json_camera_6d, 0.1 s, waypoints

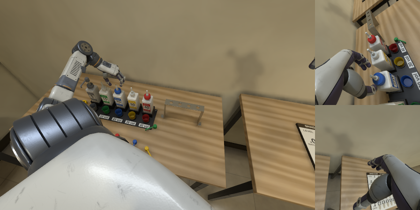R 417 -131 355, 0 61 79, 69 -57 44, 96, tips 15 -12 123, 21 106 124, 4 106 125, -13 107 122, -28 104 102. L -238 -121 780, 2 61 79, -100 2 1, 47, tips 15 -16 124, 23 -78 126, 6 -78 125, -10 -40 66, -22 -39 59. Base. Head 44 52. Camera 773, 0 -61 -79
{"right": {"position": [0.417, -0.131, 0.355], "rotation": [-0.720, -0.548, 0.425, 0.694, -0.569, 0.442], "gripper": 0.096, "thumb": [0.015, -0.012, 0.123], "index": [0.021, 0.106, 0.124], "middle": [0.004, 0.106, 0.125], "ring": [-0.013, 0.107, 0.122], "little": [-0.028, 0.104, 0.102]}, "left": {"position": [-0.238, -0.121, 0.780], "rotation": [0.008, 0.795, -0.607, -1.000, 0.018, 0.011], "gripper": 0.047, "thumb": [0.015, -0.016, 0.124], "index": [0.023, -0.078, 0.126], "middle": [0.006, -0.078, 0.125], "ring": [-0.010, -0.040, 0.066], "little": [-0.022, -0.039, 0.059]}, "base": [0.000, 0.000, 0.000], "head": [0.766, 0.911]}

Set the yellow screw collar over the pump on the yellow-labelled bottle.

{"right": {"position": [0.417, -0.130, 0.355], "rotation": [-0.720, -0.548, 0.425, 0.694, -0.569, 0.441], "gripper": 0.096, "thumb": [0.015, -0.012, 0.123], "index": [0.021, 0.106, 0.124], "middle": [0.004, 0.106, 0.125], "ring": [-0.013, 0.107, 0.122], "little": [-0.028, 0.104, 0.102]}, "left": {"position": [-0.237, -0.129, 0.769], "rotation": [0.147, 0.785, -0.602, -0.989, 0.128, -0.074], "gripper": 0.047, "thumb": [0.016, -0.015, 0.124], "index": [0.023, -0.078, 0.126], "middle": [0.007, -0.078, 0.125], "ring": [-0.010, -0.041, 0.066], "little": [-0.022, -0.039, 0.059]}, "base": [0.000, 0.000, 0.000], "head": [0.766, 0.911]}
